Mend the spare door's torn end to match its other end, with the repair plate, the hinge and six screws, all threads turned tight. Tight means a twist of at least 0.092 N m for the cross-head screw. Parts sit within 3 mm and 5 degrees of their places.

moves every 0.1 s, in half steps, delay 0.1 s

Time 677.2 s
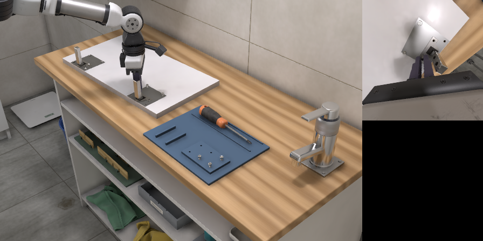C534 R459684561500600499504499400008e377597534

R500502500500468500500e564406449
R500500500500478500500e546440462
R500504500
hold
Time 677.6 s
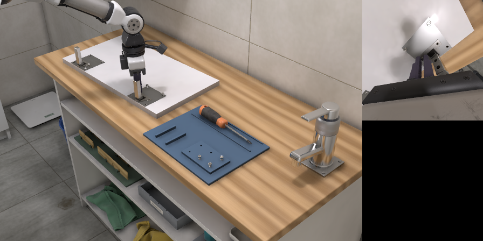C534 R459685561500600500522500403008e386584527

hold
R500504500500546500500e475532523
R500502500500594500500e452564541
R500502500500612498500
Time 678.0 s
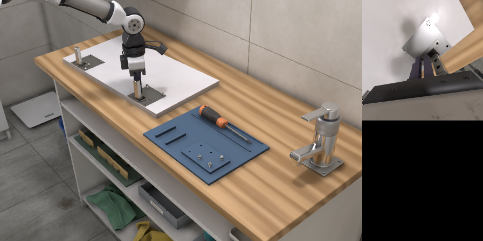C534 R459685561500600500500500400008e382590531

R500502500500612498500e474542521
R502502500500614500500
R502502500500614500500
R500502500500612500500
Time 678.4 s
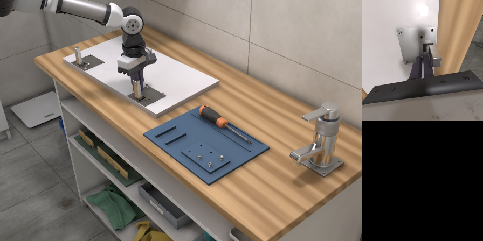C534 R459685561500600500425500433008e378597534

R500502500500612498500
R502502500500614498500
R502502500500614500500
R502502500500614500500
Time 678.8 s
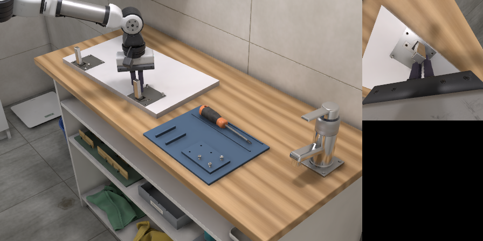C534 R459685561500600500400500500008e376600535

R502502500500614498500
R502502500500612498500
R502502500500612498500
R502502500500614500500
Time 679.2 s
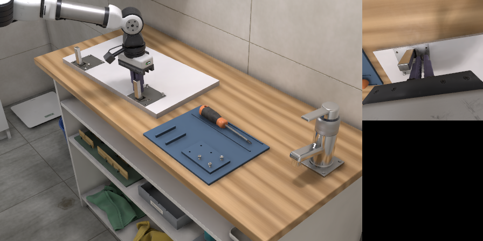C534 R459685561500600500433500574008e375604536

R502502500500614500500
R502502500500612498500
R502502500500612498500
R502502500500614498500
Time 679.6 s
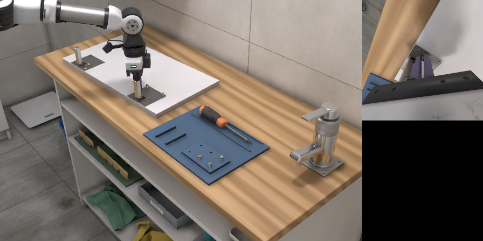C534 R459685561500600500521500598008e373608537

R502502500500614500500
R502502500500612500500
R502502500500612500500
R502502500500614500500
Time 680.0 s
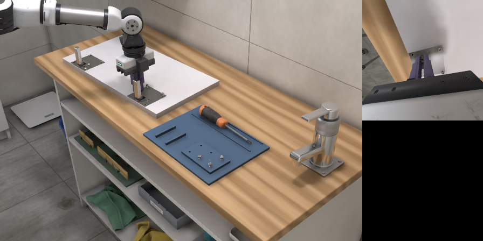C534 R459685561500600500581500559008e373610538

R502502500500614500500
R502502500500614498500
R502502500500612498500
R502502500500612500500
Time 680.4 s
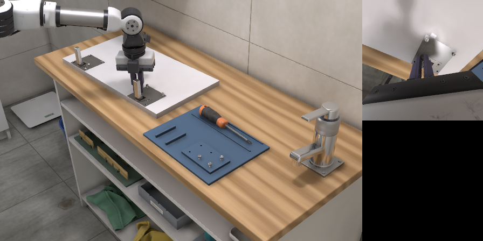C534 R459685561500600500595499468008e372613538

R502502500500608500500
R502502500500580500500
R502502500500548500500
R502502500500522500500
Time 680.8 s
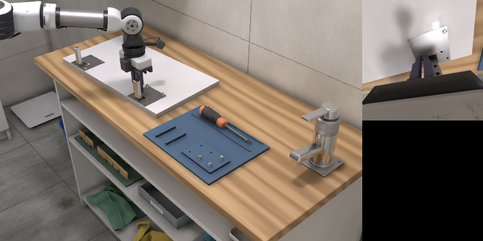C534 R459685561500600500555500417008e372614538

hold
hold
R502502500500500498510
R502502500500500498505
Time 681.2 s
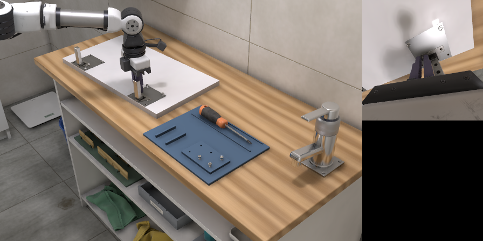C534 R459685561500600500550500413008e372614538

hold
R502502500500500500500
R500500500
R499492502
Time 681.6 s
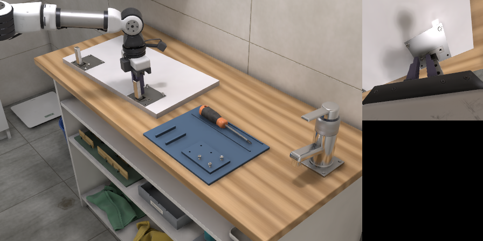C534 R459685561500600499550499413017e372615538

R499484506
R499472506
R500460502
R500438500
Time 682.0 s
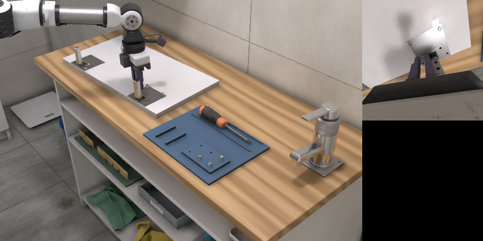C534 R459680561500600500550499413013e372612538

R503422495500498500500
R516422471500482500500
R535434440500464500507
R549462414500452500500
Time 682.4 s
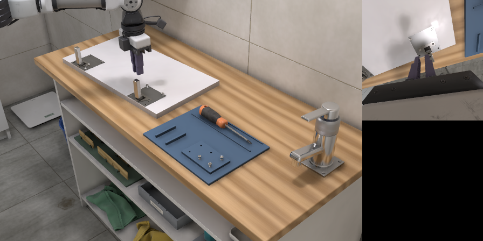C534 R461665557501600500558499418013e372606537

R557490397500446500500
R560504393498440500500
R560506391498434500500
R562506390498426500500
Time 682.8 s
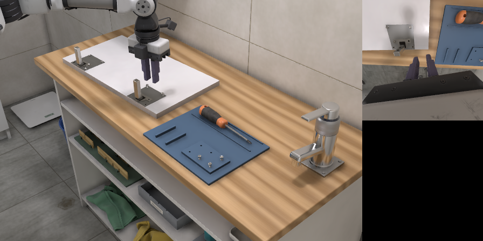C534 R474663535500600500586500449020e382600534

R562506390500420500500
R560506391500416500500
R560504391500414498500
R560506393498412499500
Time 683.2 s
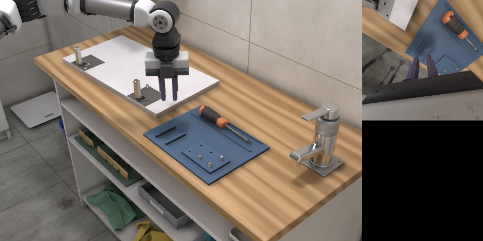C534 R489664509500600500599500514020e400597526

R560506393498414500500e576484448
R557512397500418500500
R553520405500424500500
R540540426500430498500
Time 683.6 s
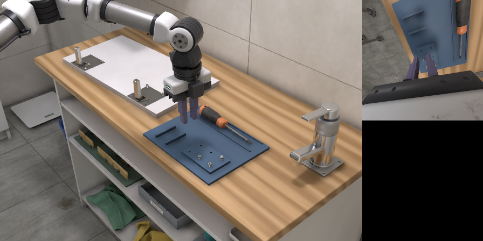C534 R501667487500600500573500569020e417595515

R525558453500436498500
R513564476500444498500
R504556491500452500500
R500544498500464500500
